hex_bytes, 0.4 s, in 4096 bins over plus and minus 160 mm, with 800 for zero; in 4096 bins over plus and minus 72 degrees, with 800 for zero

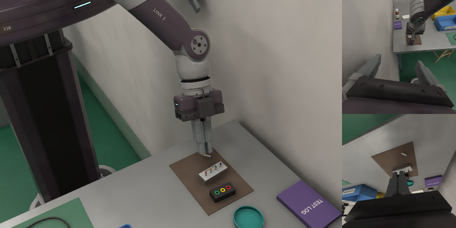R 55 586 571, 12 89 -44, 94 5 34, 5. L 3 412 859, 42 62 -66, -90 22 -37, 94. Camera 1470, -2 65 76, 100 3 0

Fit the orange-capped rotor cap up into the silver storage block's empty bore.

8487E36527F97FA802842800800800800800800000
